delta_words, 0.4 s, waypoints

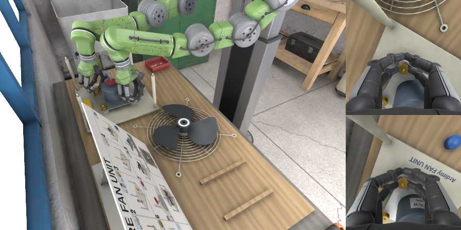R -350 572 776, -14 99 9, 58 0 82, 0, tips 18 -8 144, 18 6 142, -18 16 146, -18 -19 146. L -156 574 702, 17 98 -5, -58 6 -81, 0, tips 18 7 143, 18 -4 141, -18 -16 146, -18 17 146. Base. Camera 630, 0 69 72, 100 -1 0

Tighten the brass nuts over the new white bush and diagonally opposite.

R right 4 up 1 away 4 cw 20 open 1t500496500i500503500m500492496r500511496 L left 4 up 1 near 4 cw 20 open 5t500508502i500491503m500506498r500493498 B500500500
